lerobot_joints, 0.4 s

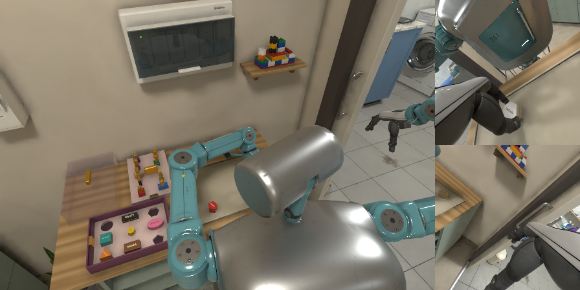R joints 133 96 -73 115 95 -97 20, 398 -463 256, 0 0 -100, 100 0 0, 96, tips 15 -12 123, 21 106 124, 4 106 125. L joints 105 4 -96 71 129 -86 -93, 446 -40 32, 0 0 -100, 92 40 0, 18, tips 15 -23 124, 15 -69 126, 7 -43 67. Torso joints 177. Base. Camera -146 208 826, 74 -12 -66, -19 -98 -3
{"right_j1.pos": 133.0, "right_j2.pos": 96.3, "right_j3.pos": -72.8, "right_j4.pos": 115.4, "right_j5.pos": 94.6, "right_j6.pos": -97.3, "right_j7.pos": 19.5, "right_grip.pos": 100, "right_thumb_x.pos": 15.1, "right_thumb_y.pos": -11.9, "right_thumb_z.pos": 123.1, "right_index_x.pos": 21.2, "right_index_y.pos": 105.6, "right_index_z.pos": 124.2, "right_middle_x.pos": 4.0, "right_middle_y.pos": 106.2, "right_middle_z.pos": 125.3, "left_j1.pos": 104.7, "left_j2.pos": 3.8, "left_j3.pos": -95.6, "left_j4.pos": 71.0, "left_j5.pos": 129.1, "left_j6.pos": -85.6, "left_j7.pos": -92.9, "left_grip.pos": 19, "left_thumb_x.pos": 15.2, "left_thumb_y.pos": -22.9, "left_thumb_z.pos": 124.5, "left_index_x.pos": 15.1, "left_index_y.pos": -69.3, "left_index_z.pos": 125.7, "left_middle_x.pos": 6.5, "left_middle_y.pos": -43.5, "left_middle_z.pos": 67.4, "t1.pos": 176.8, "forward.pos": 0.0, "left.pos": 0.0, "turn_left.pos": 0.0}

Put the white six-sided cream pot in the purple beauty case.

{"right_j1.pos": 133.1, "right_j2.pos": 96.3, "right_j3.pos": -72.8, "right_j4.pos": 115.4, "right_j5.pos": 94.6, "right_j6.pos": -97.4, "right_j7.pos": 19.5, "right_grip.pos": 100, "right_thumb_x.pos": 15.0, "right_thumb_y.pos": -11.9, "right_thumb_z.pos": 123.1, "right_index_x.pos": 21.2, "right_index_y.pos": 105.6, "right_index_z.pos": 124.3, "right_middle_x.pos": 4.0, "right_middle_y.pos": 106.2, "right_middle_z.pos": 125.3, "left_j1.pos": 106.8, "left_j2.pos": 4.4, "left_j3.pos": -94.5, "left_j4.pos": 71.8, "left_j5.pos": 130.5, "left_j6.pos": -86.8, "left_j7.pos": -91.5, "left_grip.pos": 4, "left_thumb_x.pos": 15.8, "left_thumb_y.pos": -33.5, "left_thumb_z.pos": 122.4, "left_index_x.pos": 16.4, "left_index_y.pos": -58.3, "left_index_z.pos": 123.4, "left_middle_x.pos": 6.6, "left_middle_y.pos": -43.5, "left_middle_z.pos": 63.4, "t1.pos": 176.7, "forward.pos": -0.1, "left.pos": 0.1, "turn_left.pos": 0.0}
